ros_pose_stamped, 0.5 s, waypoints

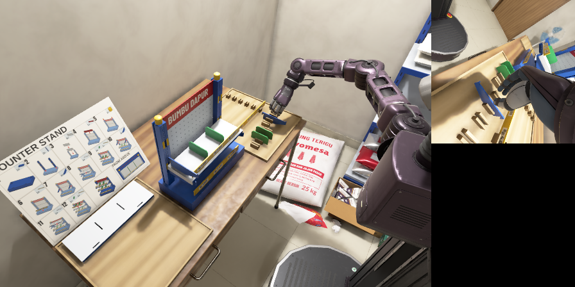R 460 -430 83, 24 -3 -97, 3 100 -3, 14, tips 13 26 105, 18 52 105, 4 52 105, -11 53 103, -23 55 92. Base. Camera 291 555 873, 30 -63 -72, -90 -44 0
pose: {position: {x: 0.4602, y: -0.4303, z: 0.0831}, orientation: {x: 0.013, y: 0.993, z: -0.016, w: 0.120}}
gripper: {position: 0.0142}
thumb: {thumb_x: 0.0128, thumb_y: 0.0256, thumb_z: 0.1050}
index: {index_x: 0.0176, index_y: 0.0524, index_z: 0.1055}
middle: {middle_x: 0.0038, middle_y: 0.0523, middle_z: 0.1049}
ring: {ring_x: -0.0108, ring_y: 0.0529, ring_z: 0.1026}
little: {little_x: -0.0234, little_y: 0.0549, little_z: 0.0920}
base: {forward: 0.0000, left: 0.0000, turn_left: 0.000}

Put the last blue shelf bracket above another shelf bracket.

pose: {position: {x: 0.4628, y: -0.4304, z: 0.0377}, orientation: {x: 0.016, y: 0.993, z: -0.021, w: 0.118}}
thumb: {thumb_x: 0.0128, thumb_y: 0.0255, thumb_z: 0.1050}
middle: {middle_x: 0.0039, middle_y: 0.0517, middle_z: 0.1047}
ring: {ring_x: -0.0108, ring_y: 0.0528, ring_z: 0.1026}
little: {little_x: -0.0230, little_y: 0.0551, little_z: 0.0920}
base: {forward: 0.0000, left: 0.0001, turn_left: 0.000}
